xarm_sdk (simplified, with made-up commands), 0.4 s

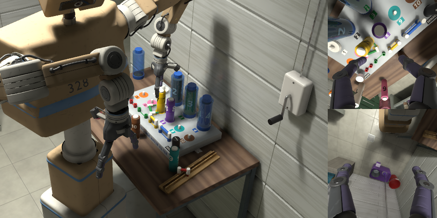R 367 -180 505, 0 0 -100, 0 100 0, 126, tips 0 -74 146, 0 74 147. L -3 495 205, 0 0 -100, 47 -89 0, 68, tips 0 43 146, 0 -42 147. Base. Camera 1010 -875 1410, -46 64 -61, 79 61 4
right.set_servo_cartesian([366.7, -180.2, 505.2, -179.9, -0.1, -180.0])
right.set_gripper_position(850)
right.move_thumb(0.0, -74.4, 146.1)
right.move_index(0.0, 73.6, 146.7)
left.set_servo_cartesian([-3.0, 495.0, 204.7, -179.9, 0.2, 27.7])
left.set_gripper_position(461)
left.move_thumb(0.0, 42.7, 146.0)
left.move_index(0.0, -42.3, 146.7)
base.move(0.0, 0.0, 0.0)

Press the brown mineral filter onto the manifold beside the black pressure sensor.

right.set_servo_cartesian([366.9, -180.6, 505.1, -180.0, -0.1, -180.0])
left.set_servo_cartesian([-23.0, 403.3, 164.7, -179.8, 0.3, 43.9])
left.move_thumb(0.0, 42.6, 146.0)
left.move_index(0.0, -43.0, 146.7)
